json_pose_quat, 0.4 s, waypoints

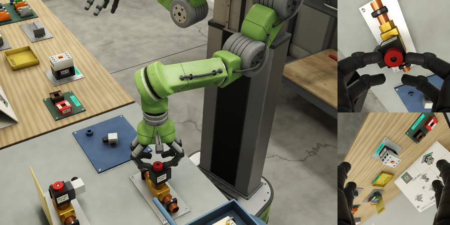R 195 -421 272, 46 -22 -86, 84 43 34, 126, tips 18 -74 147, 18 74 147, -18 74 147, -18 -74 147. L 494 145 101, 0 0 -100, 75 -66 0, 30, tips 19 23 130, 18 -23 131, -18 -20 130, -18 20 130. Base. Camera 1005 664 830, -58 -54 -61, -68 73 0
{"right": {"position": [0.195, -0.421, 0.272], "rotation": [0.262, 0.530, 0.806, 0.036], "gripper": 0.126, "thumb": [0.018, -0.074, 0.147], "index": [0.018, 0.074, 0.147], "middle": [-0.018, 0.074, 0.147], "ring": [-0.018, -0.074, 0.147]}, "left": {"position": [0.494, 0.145, 0.101], "rotation": [0.002, -0.911, -0.412, 0.000], "gripper": 0.030, "thumb": [0.019, 0.023, 0.130], "index": [0.018, -0.023, 0.131], "middle": [-0.018, -0.020, 0.130], "ring": [-0.018, 0.020, 0.130]}, "base": [0.000, 0.000, 0.000]}

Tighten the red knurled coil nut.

{"right": {"position": [0.196, -0.421, 0.271]}, "left": {"position": [0.508, 0.140, 0.101], "rotation": [0.003, -0.637, -0.771, 0.002], "gripper": 0.027, "thumb": [0.018, 0.021, 0.130], "index": [0.018, -0.022, 0.131], "ring": [-0.018, 0.021, 0.130]}}
